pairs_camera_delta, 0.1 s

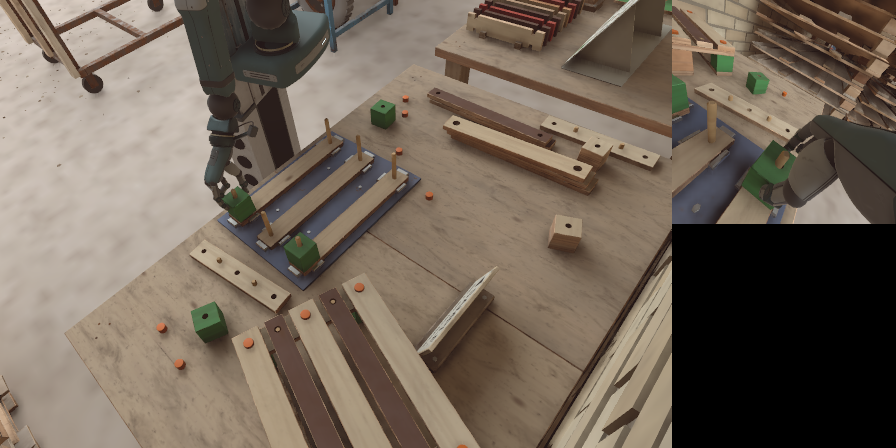R -263 -68 1140, 35 71 61, -63 66 -41, 33, tips 16 13 124, 15 78 125, 6 44 63. Base. Camera 1738, -12 -62 -77

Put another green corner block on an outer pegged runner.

position x=+0 y=+2 z=+2 grip=-13 thumb thumb_x=+0 thumb_y=-1 thumb_z=+0 index index_x=+0 index_y=+1 index_z=+0 middle middle_x=+0 middle_y=+0 middle_z=+0 | base forward=+0 left=+0 turn_left=+0.0
